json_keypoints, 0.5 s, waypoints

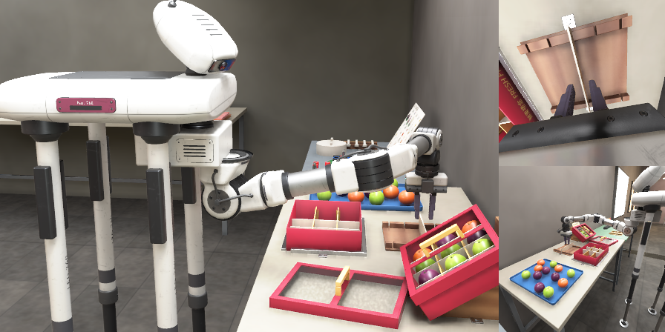R 766 277 928, 0 0 -100, 100 -2 0, 27. Base. Camera 493 -1426 1481, -13 96 -24, 99 13 -1
{"arm": {"points": [765.3, 276.7, 1048.1, 741.9, 277.6, 928.0, 789.2, 276.4, 928.1]}, "base": [0.0, 0.0, 0.000]}

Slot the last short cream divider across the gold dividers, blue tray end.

{"arm": {"points": [764.8, 276.0, 1005.3, 741.4, 276.9, 885.2, 788.7, 275.7, 885.3]}, "base": [-0.1, 0.0, 0.000]}
